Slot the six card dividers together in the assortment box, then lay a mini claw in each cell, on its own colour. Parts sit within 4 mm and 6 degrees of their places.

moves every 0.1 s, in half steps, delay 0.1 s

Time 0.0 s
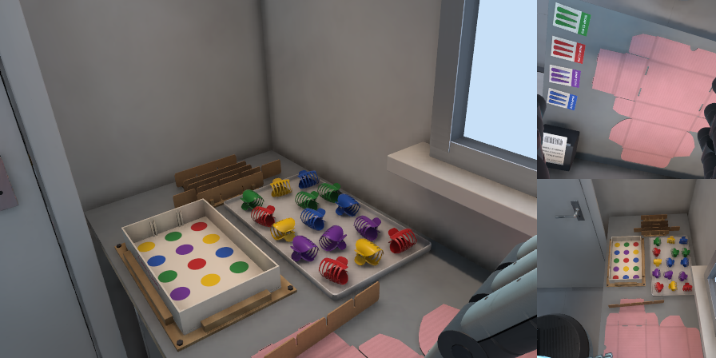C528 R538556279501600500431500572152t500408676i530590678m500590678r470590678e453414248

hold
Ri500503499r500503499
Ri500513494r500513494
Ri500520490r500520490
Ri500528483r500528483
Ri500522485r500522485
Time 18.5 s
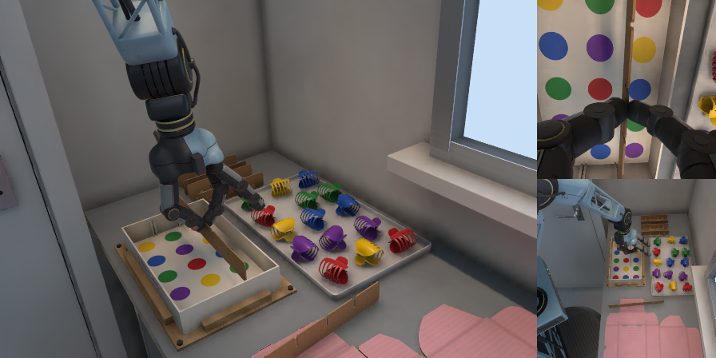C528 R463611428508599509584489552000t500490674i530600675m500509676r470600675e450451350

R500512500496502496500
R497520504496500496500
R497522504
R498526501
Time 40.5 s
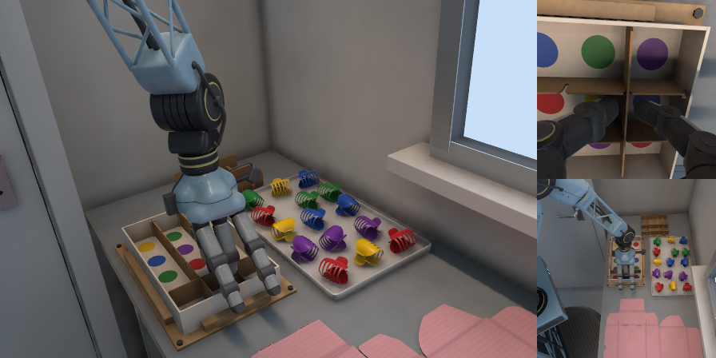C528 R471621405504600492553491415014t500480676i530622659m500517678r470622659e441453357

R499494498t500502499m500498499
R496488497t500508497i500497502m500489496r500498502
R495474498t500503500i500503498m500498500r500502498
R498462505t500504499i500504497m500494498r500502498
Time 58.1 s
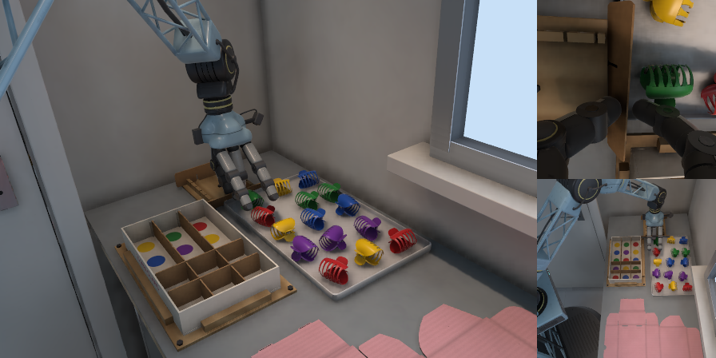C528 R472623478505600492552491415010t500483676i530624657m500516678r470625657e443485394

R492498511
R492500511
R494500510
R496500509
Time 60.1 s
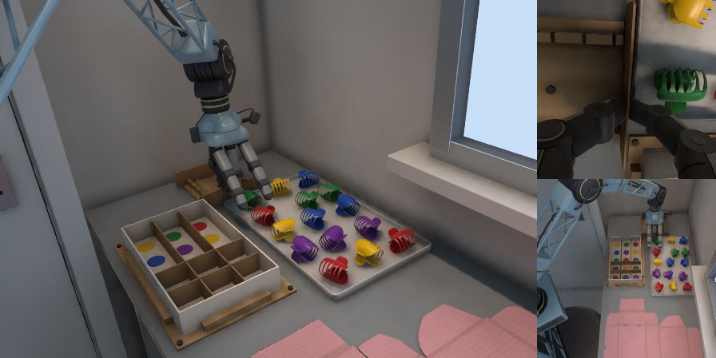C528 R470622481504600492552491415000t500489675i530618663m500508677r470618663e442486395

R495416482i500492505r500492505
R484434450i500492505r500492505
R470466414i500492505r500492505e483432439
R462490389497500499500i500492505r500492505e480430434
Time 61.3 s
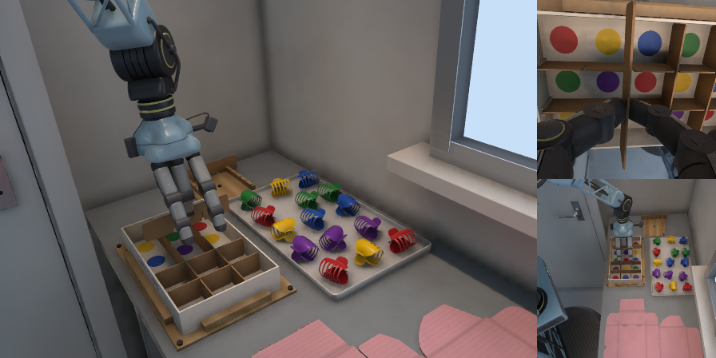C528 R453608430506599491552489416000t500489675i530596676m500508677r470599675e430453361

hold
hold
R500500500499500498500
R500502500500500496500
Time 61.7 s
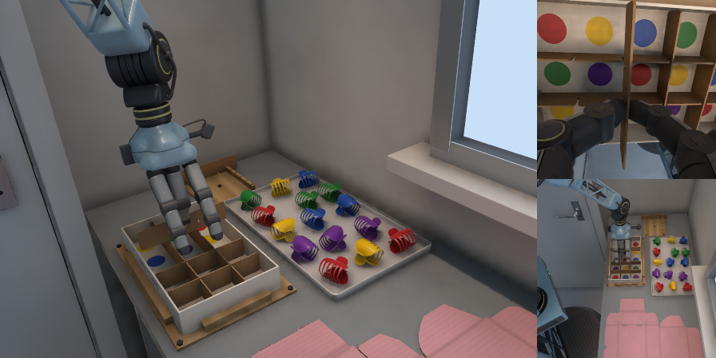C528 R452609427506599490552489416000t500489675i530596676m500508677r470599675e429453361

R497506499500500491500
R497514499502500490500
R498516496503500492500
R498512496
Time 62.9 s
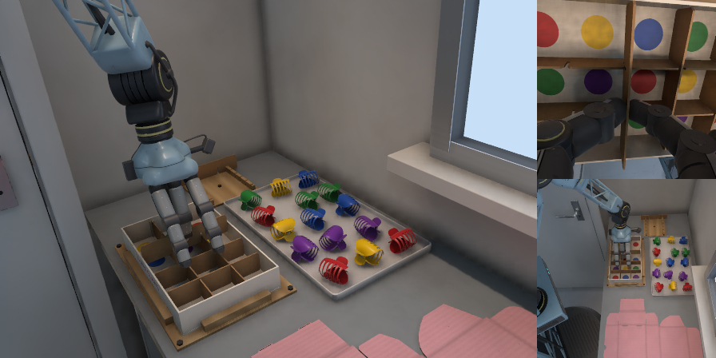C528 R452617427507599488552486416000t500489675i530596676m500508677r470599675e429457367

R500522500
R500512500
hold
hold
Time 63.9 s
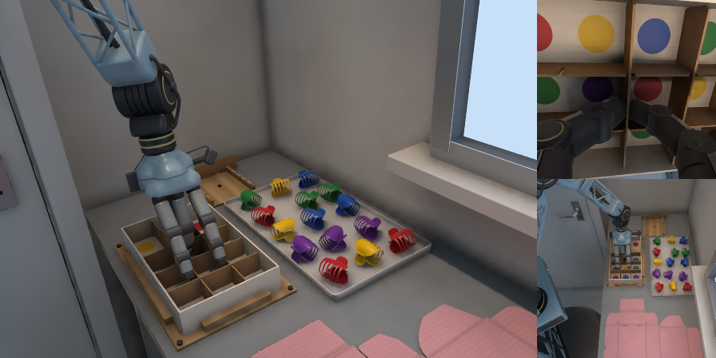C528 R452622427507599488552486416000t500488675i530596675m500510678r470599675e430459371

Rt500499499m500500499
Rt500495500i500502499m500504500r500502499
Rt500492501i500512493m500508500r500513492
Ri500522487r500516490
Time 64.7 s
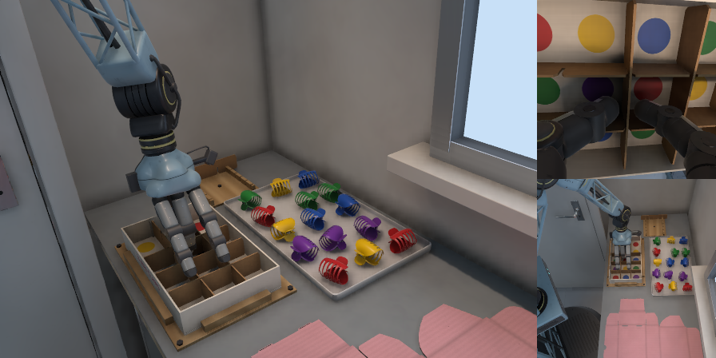C528 R452622427507599488552486416014t500480676i530616663m500518678r470617663e430459371

Ri500505496
hold
R502496499t500503500m500497500r500501499
R503492501t500503499i500499500m500496499
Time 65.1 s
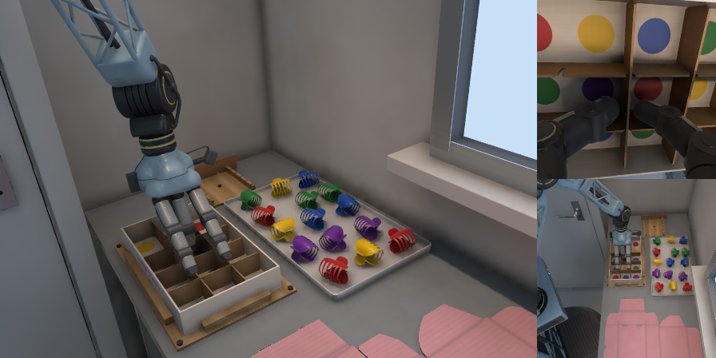C528 R452622427507599488552486416013t500481676i530624657m500517678r470624658e430459371

R504478503t500510496i500495505m500487495r500495504
R504460507t500501500i500501500m500499501r500501499
R505452531t500504499i500499501m500496499r500499501e505488479
R508458570504500503500t500497502i500502498m500505503r500503498e513504503
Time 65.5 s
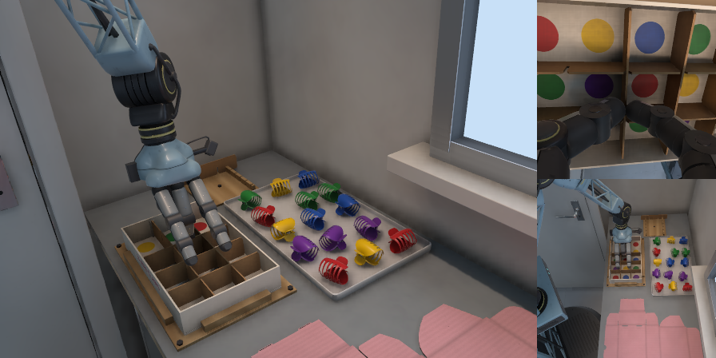C528 R453616428507599488552486416001t500486674i530623659m500511676r470623659e430457368

R514476607504500504500e519526533
R517492631507500505500e523542554
R517500639509500504500e525554563
R518502643509500504500
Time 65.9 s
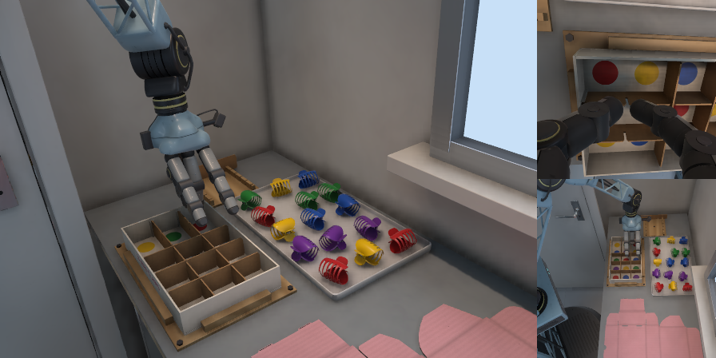C528 R455611451504600492552491415006t500484676i530624657m500514678r470625657e433461373

R517502644509500504500
R518502643510500506500
R518502643512500505500
R518502643511500504500e525584563
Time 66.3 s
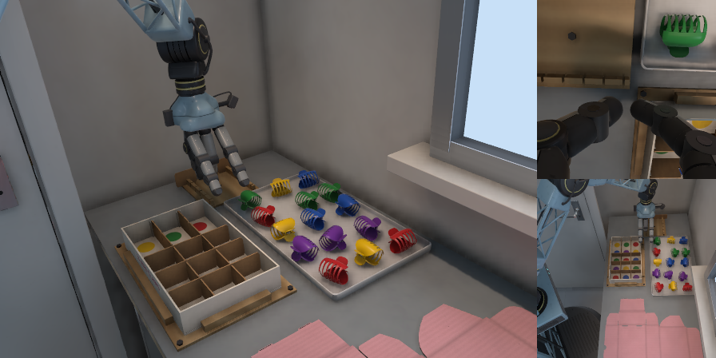C528 R459611481501600497552497415007t500484676i530624657m500514678r470625657e438475387

R515502640511498504500
R517504631511498504500
R515504614509500504500
R511506584508500503500
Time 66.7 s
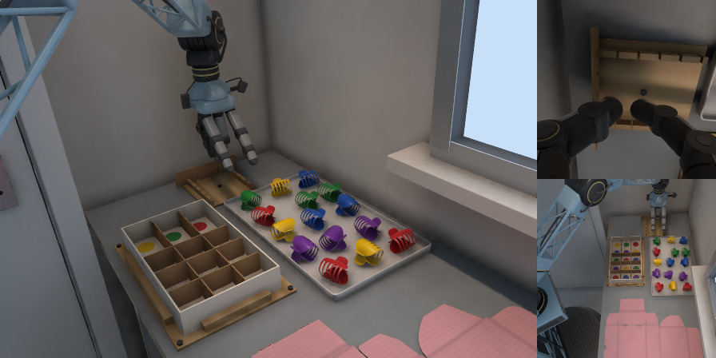C528 R462611508498600502553503415007t500484676i530624657m500514678r470625657e442494401

R506506553
R503502523
hold
hold
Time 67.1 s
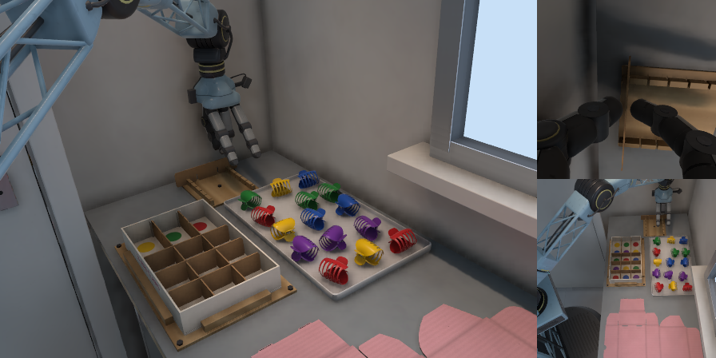C528 R463612518497600505553505416006t500484676i530624657m500514678r470625657e443507407

R487500493t500499500
R475504486
R464522478
R459542476
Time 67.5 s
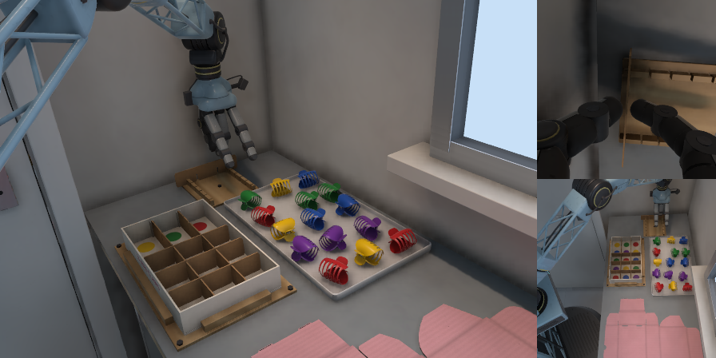C528 R460613516497600505553506416007t500484676i530624657m500514678r470625657e442504406

R471550483
R487536493
R499520498500500500500
Rt500499500
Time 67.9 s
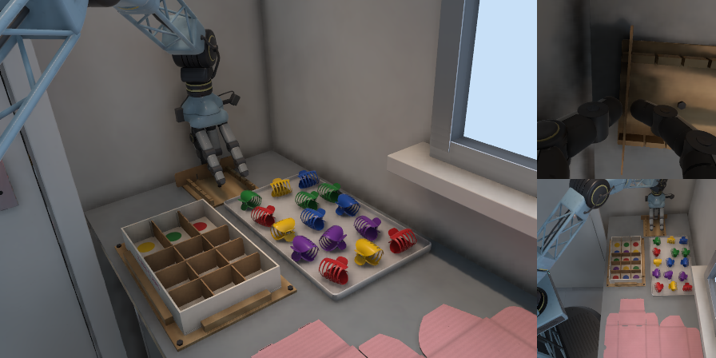C528 R455621513497600506553506416007t500484676i530624657m500514678r470625657e440503406

hold
R501500502
hold
Rt500501500m500498500
Rt500505500m500495500
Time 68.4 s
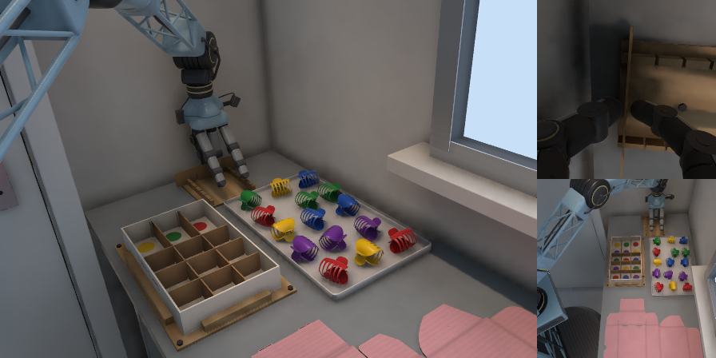C528 R455622513497600506553507416007t500484676i530624657m500514678r470625657e440503406

R500500500
Rt500505500m500494500
R502496499t500502500m500499500
R500480500t500507497i500497502m500487494r500498502
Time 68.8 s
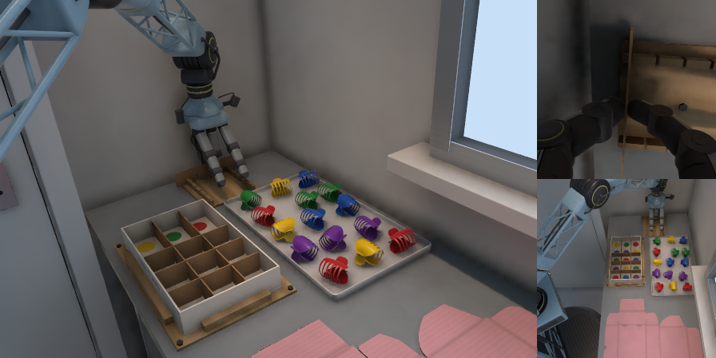C528 R455622513497600506553506416000t500487676i530624657m500510679r470625657e440503407

R499458498t500516492i500493506m500474486r500495505
R500430491t500522488i500493506m500465479r500492507
R499418476i500492506m500467480r500492507e501446470
R494440440495500498500t500521489i500492506m500467480r500492506e498430456
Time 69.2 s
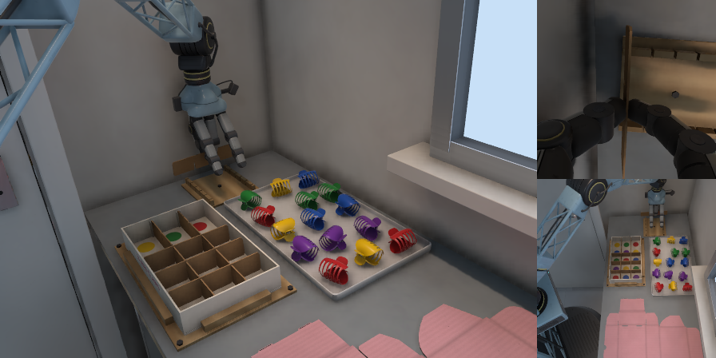C528 R455612512497600506553506416000t500489675i530618663m500508678r470619662e439499404

R490470404492500497500i500492506r500492506
R485492382491500496500i500492505r500493505
R487496372491500496500i500492505r500493505
R485498369490500494500i500492505r500496503
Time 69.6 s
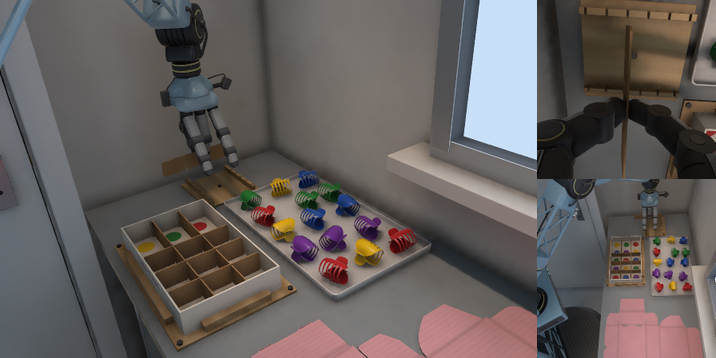C528 R453606492499600502553502415000t500489675i530608670m500508678r470610669e437482394

R487500368490500494500i500492505r500498501
R484500367488500495500e482438437
R487500368489500496500
R489504371489500496500
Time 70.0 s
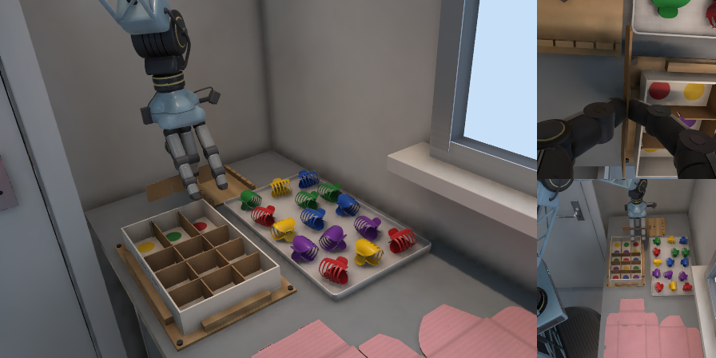C528 R450606465503600496553495415000t500489675i530600675m500508678r470603673e433467380

R486508379491500496500
R489512411491500496500
R494514447
R498510479
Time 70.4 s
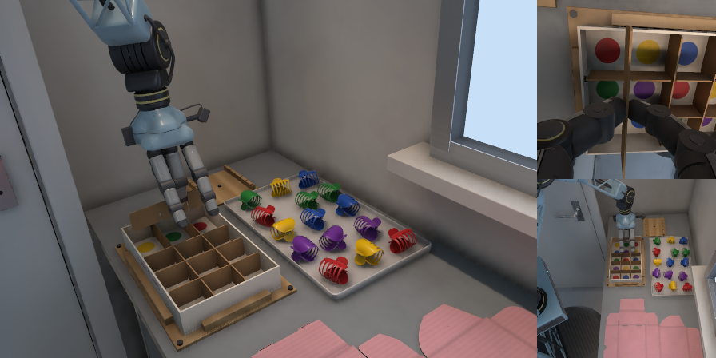C528 R448608443506599491553489416000t500489675i530599675m500508678r470602674e429458369

hold
hold
hold
hold
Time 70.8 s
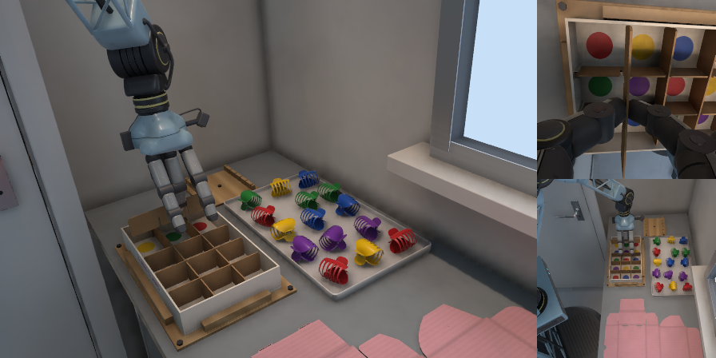C528 R448609442506599490553488416000t500489675i530599675m500508678r470602674e428458369

hold
R499502498503502496500
R499506498508502494500
R496510497508500494500
R498514496506500495500
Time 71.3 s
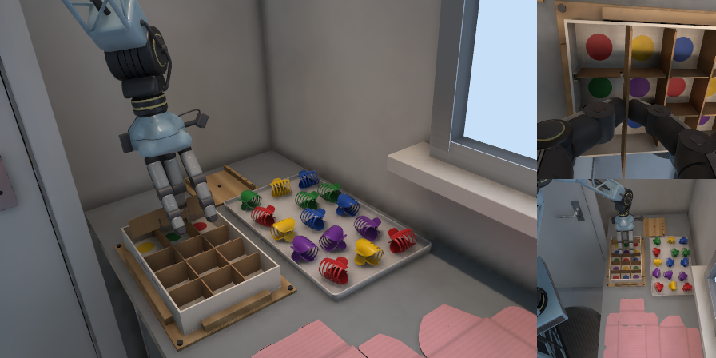C528 R448609442508599493552489415000t500489675i530599675m500508678r470602674e427457368

R498514496
R496510497500500500500
R499510498496500504500
R504514503494500510500
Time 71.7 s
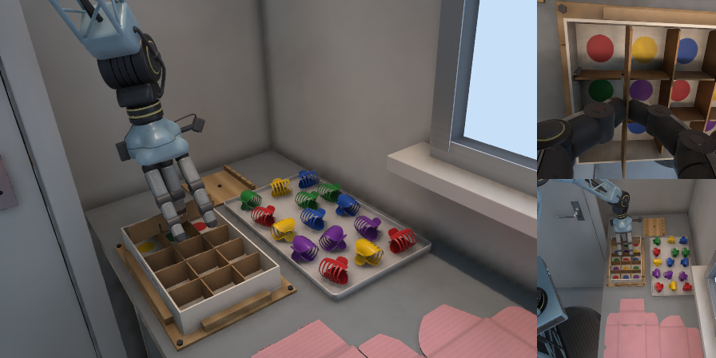C528 R447612441510599495552490415000t500489675i530599675m500508678r470602674e425457369

R504518503496500509500
R504522503
R502526499498500501500
R500528500
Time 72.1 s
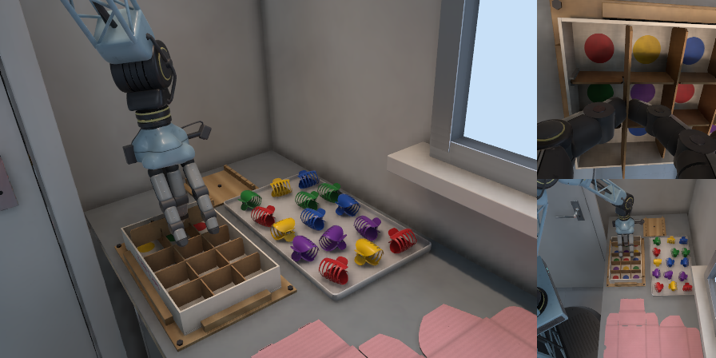C528 R448615441505600492552490415000t500489675i530599675m500508678r470602674e429460372

R500528500
R500524500e511512512
Re510506506
R502504499
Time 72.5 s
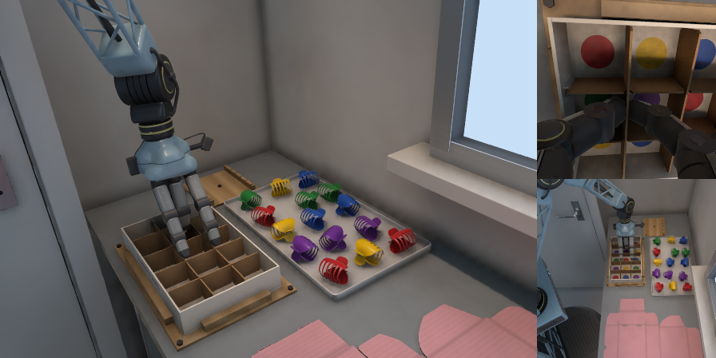C528 R448621442505599491552490415000t500489675i530599675m500508678r470602674e430463376

hold
hold
Rt500516493m500474486r500503498
Rt500505498m500491496r500502499
Rt500499500m500500501r500501500
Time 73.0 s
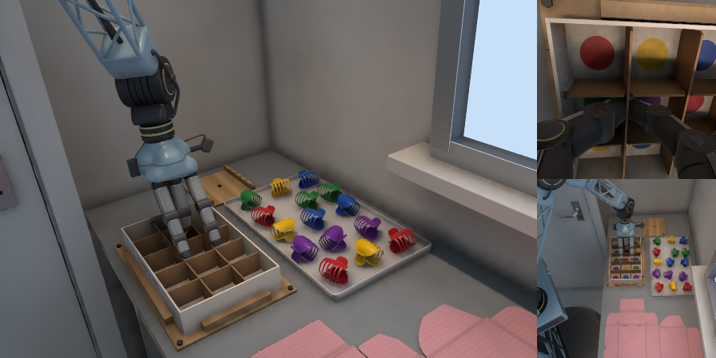C528 R448621442506599491552489415000t500489675i530599675m500508678r470603674e431463376

Rm500501500
Rt500499500r500498501
Rm500500499r500502498
Rt500497500i500505497m500503499r500504498
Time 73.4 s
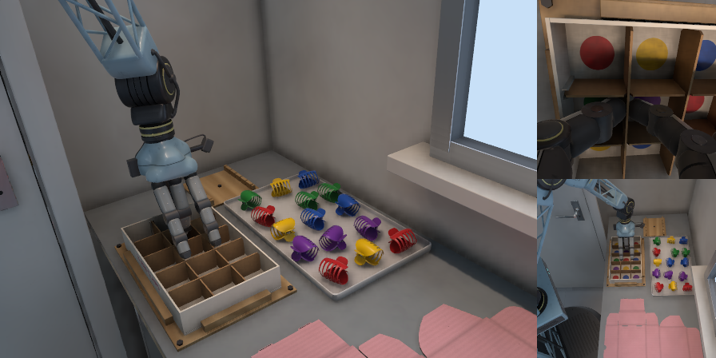C528 R448621442506599491552489415000t500487675i530599675m500510678r470604673e431463376

Rt500492500i500512493m500508499r500510494
R500500500t500491500i500515491m500508500r500511492
Rt500495500i500514490m500505500r500511492
Ri500510492m500501501r500506495
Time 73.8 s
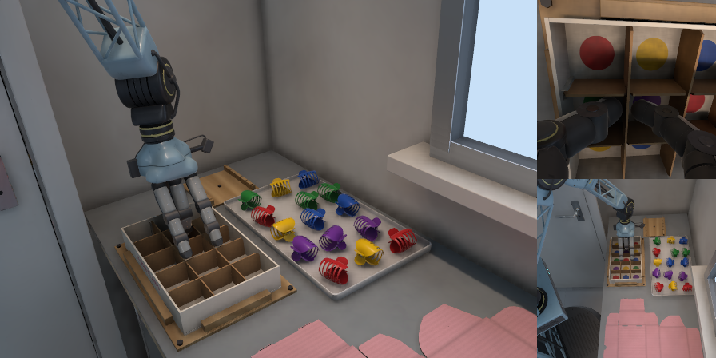C528 R448622441505599491552490415011t500482675i530610669m500516677r470612667e431463376

Rr500506495
Ri500506495r500505496
Rr500506495
Ri500506495
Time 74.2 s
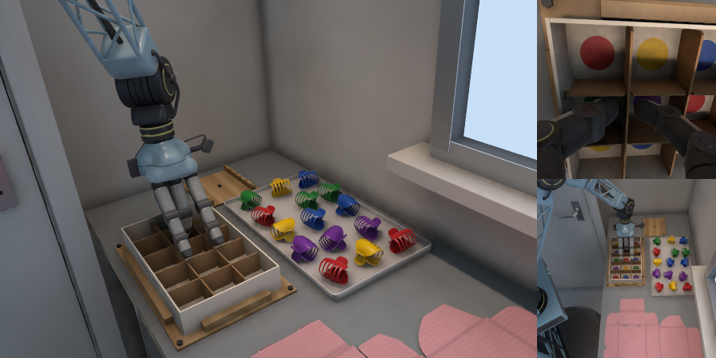C528 R448621442505599491552490415014t500480675i530614666m500517678r470615665e431463376

Rr500505496
R496494497i500506495r500505496
R496486496
R496470497r500505495
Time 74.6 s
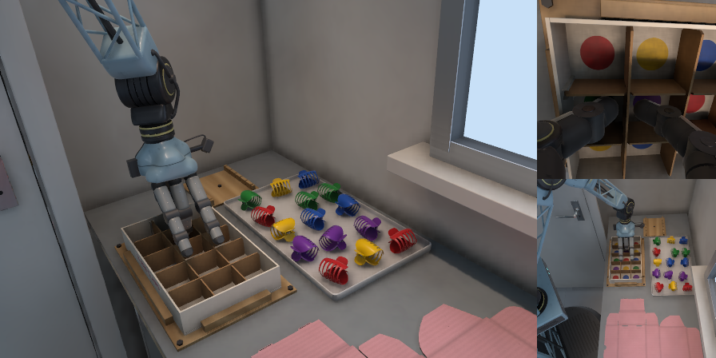C528 R448621441505599491552490415014t500480675i530617664m500517678r470620661e431463376

R500458500i500505496r500503497
R500454500i500505496
R500458500i500505496
R500472500i500503497
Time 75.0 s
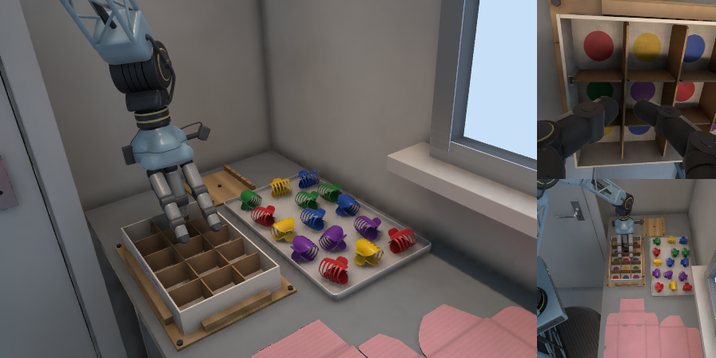C528 R448614441505599492552490415014t500480675i530622660m500517678r470624657e429459371

hold
hold
hold
R504500504t500498501m500502500
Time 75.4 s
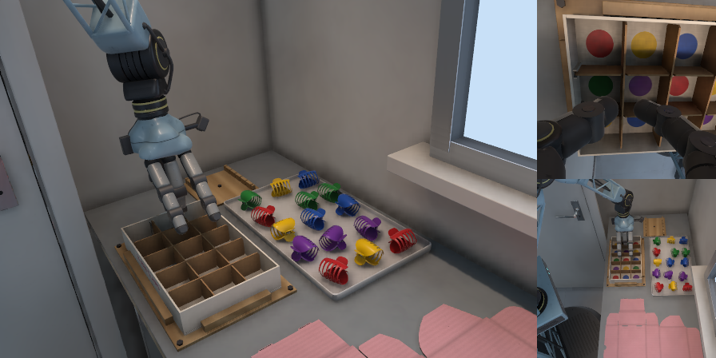C528 R448610441505599491552490415014t500480675i530624657m500517678r470624657e429458369

R513500512501500502500t500495501m500506500
R527500522t500492501m500509500
R539500532503498501500t500489500m500511500
R541502537504496503500t500488500m500511500
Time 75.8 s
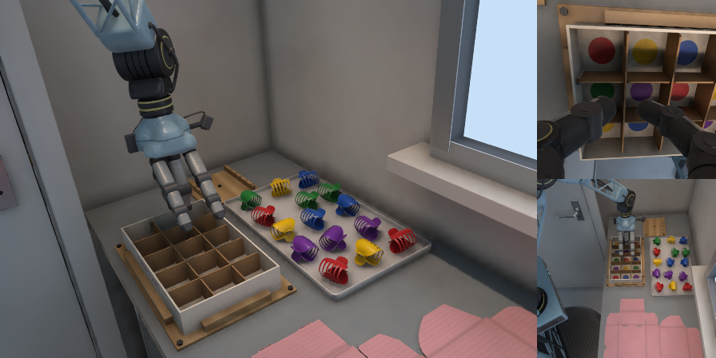C528 R450610443505600492552490415023t500476676i530625657m500522678r470624657e431459370

R542500539t500488500m500512500
R545500540504498503500t500488500m500512500
R544500538t500488500m500512500
R544500538504498500500t500489500m500510500e531520513
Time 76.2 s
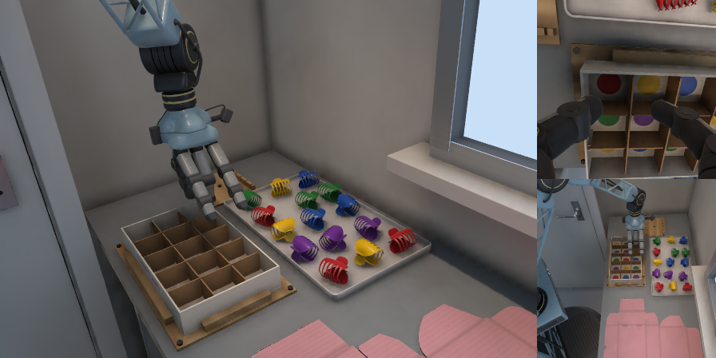C528 R459610452503600493554493416050t500463676i530625657m500536678r470624657e436463374

R544500538505498502500e533520512
R547500539505498502500e532520515
R545500540504498503500
R542500539503498501500
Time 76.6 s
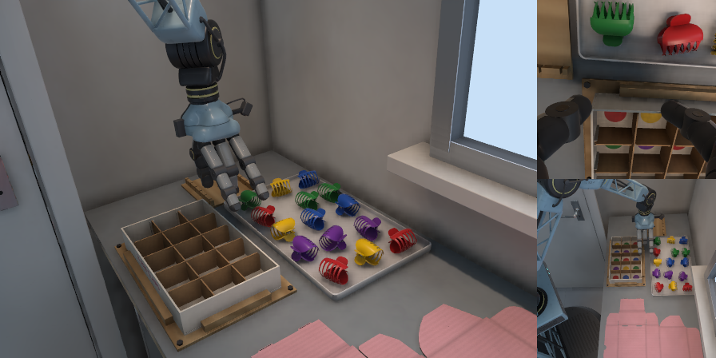C528 R468610460502600496555496417069t500453676i530625657m500545678r470624657e442467377

R542502539504498500500
R544506538505498502500
R542510535504498503500
R531516527
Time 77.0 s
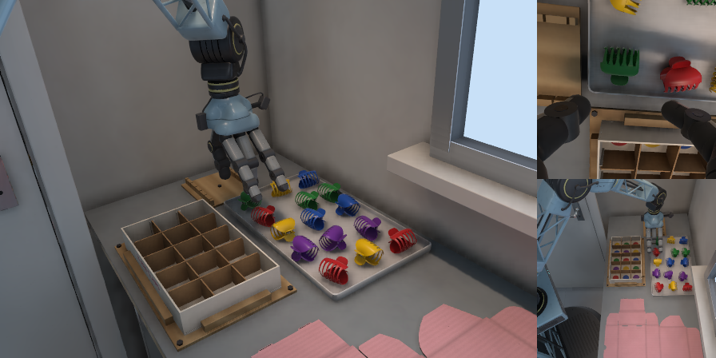C528 R477610468501600498557498418070t500452676i530625657m500546678r470624657e448472381

R520518517
R508514507502500499500
hold
hold
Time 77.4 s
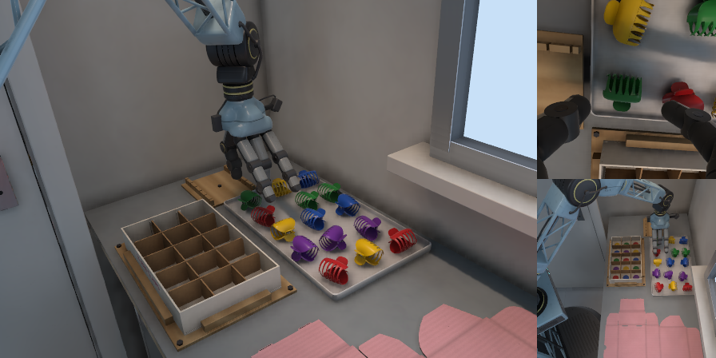C528 R482614472500600499557499418070t500452676i530625657m500546678r470624657e451477385

hold
R500494500500486500500t500502500m500498500
R500488500501466502500t500505500m500495500
R500486500501438502500
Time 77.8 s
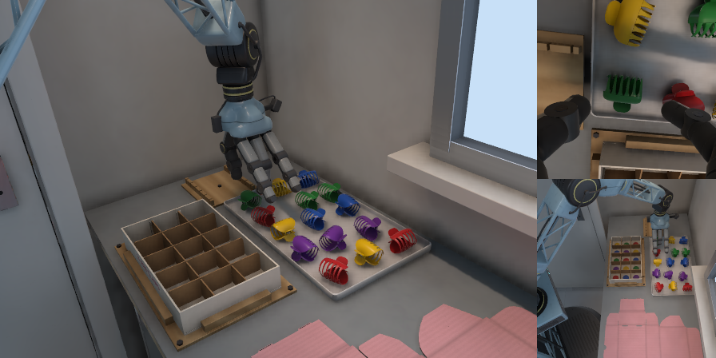C528 R482614472501600499560499420070t500452676i530625657m500545678r470624657e451477384

R500490500501414502500t500505500m500495500e541500479
R501494502501402502500t500502499m500497499
R501498502501402502500t500510498i500496503m500485497r500497503
R498500501502402504500t500503500i500501500m500498500r500501500
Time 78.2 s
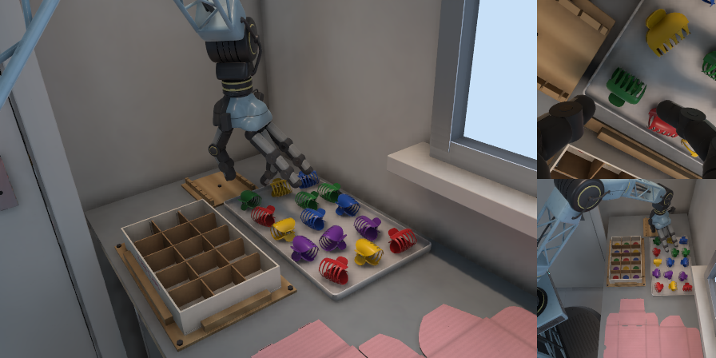C528 R482612472501600500593499464059t500457676i530625657m500540678r470624657e458477381

R498500501500402504500t500508499i500498502m500490499r500497502
R501500502499400503500t500498500i500502498m500505501r500501499e546514486
R499500503501400502500t500498500r500502498
R499500503501402502500r500503497
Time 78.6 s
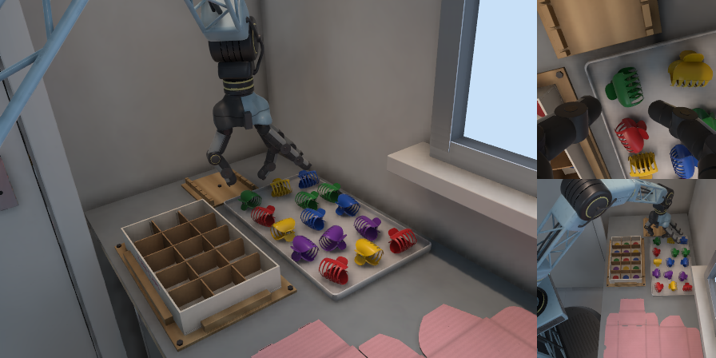C528 R482612473499600500594501534045t500463675i530623658m500532677r470620661e467479378

R498500501499402503500r500505496
R497500504499402503500e542522490
R496498502498402501500
R498500501498402501500r500503497
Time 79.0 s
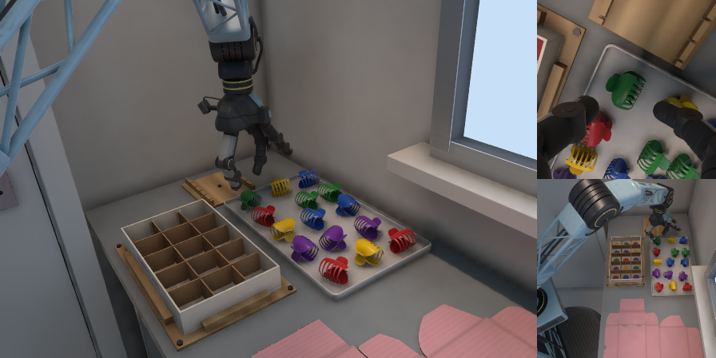C528 R481612473499600499548501588053t500461676i530624657m500537678r470622659e475482376

R496502502498400501500e536524491
R498504501498400501500
R500506500498406501500r500503497
R496508502500430500500
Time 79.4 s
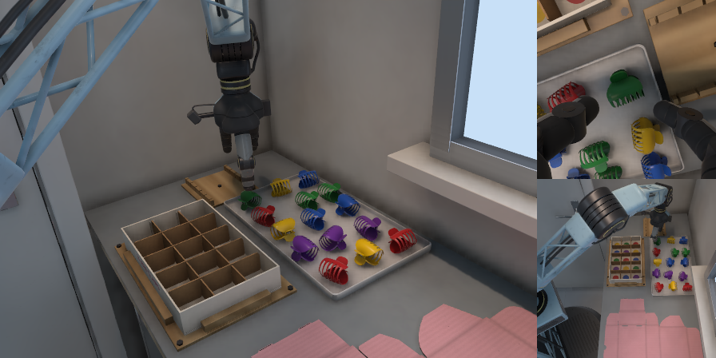C528 R481612473501600497478503598053t500461676i530624657m500537678r470622659e482487374

R498510501500456500500
R497508499500480500500
R500502500500494500500
R500500500
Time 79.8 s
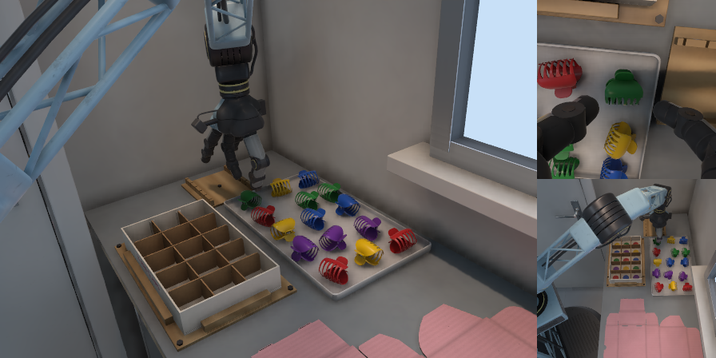C528 R481614474502600498444503583053t500461676i530624657m500537678r470622659e485490374

hold
R500502500
R500510500495500498500
R501520497491498496500
R499530498493498495500e498520519
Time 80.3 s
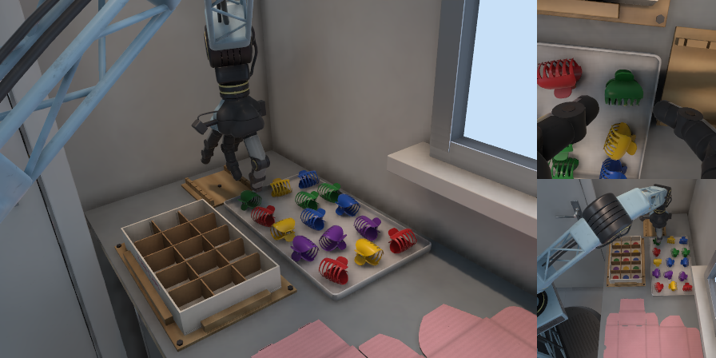C528 R481614474502600497444504583053t500461676i530624657m500537678r470622659e485490374

R501532497
R503528496
R502522499
hold
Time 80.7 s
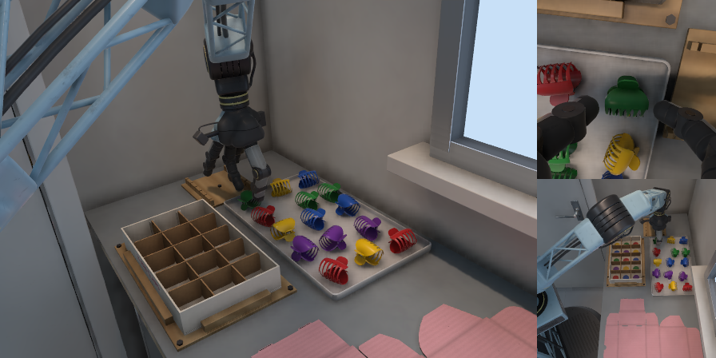C528 R481621473505600493443508582053t500461676i530624657m500537678r470622659e485494378

hold
hold
hold
Rt500501500m500498500r500503498
Rt500504500m500495500
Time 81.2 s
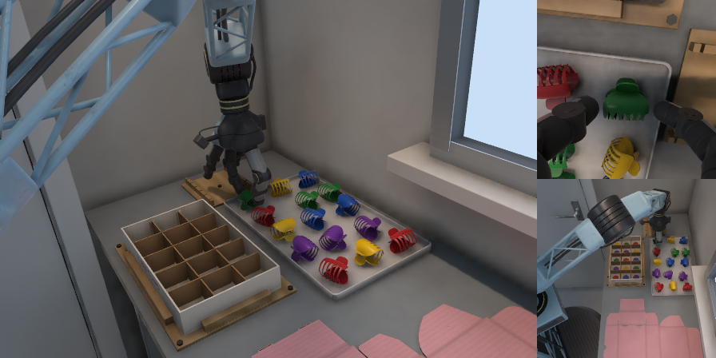C528 R481622473505600493443508582053t500461676i530624657m500537678r470622659e485495378

hold
Rt500504500m500496500
Rt500504500m500496500
Rt500504500m500496500
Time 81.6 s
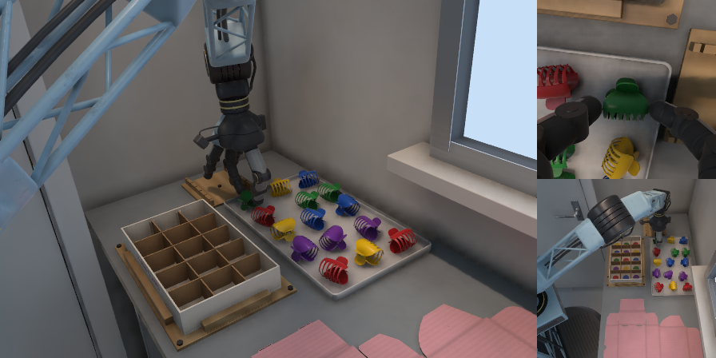C528 R481622473505600493443508582045t500464676i530624657m500533678r470624657e485495378

Rt500500501m500499500
Ri500499502r500498502
Ri500498502r500497503
Rt500502499i500497503m500498499r500497503
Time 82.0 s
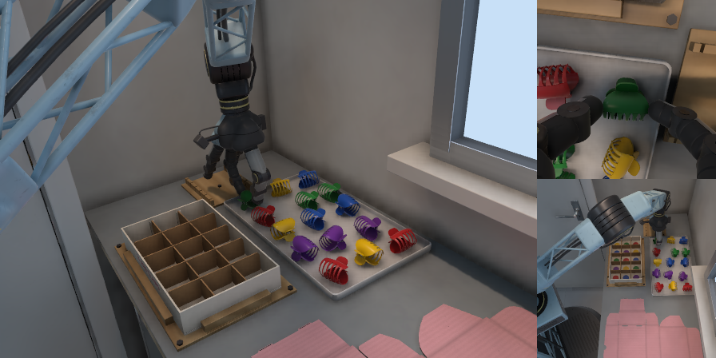C528 R481622473505600494443508582044t500464676i530625657m500532678r470624657e485495378

Ri500497503m500498500r500497502
hold
Ri500498502
Ri500500499
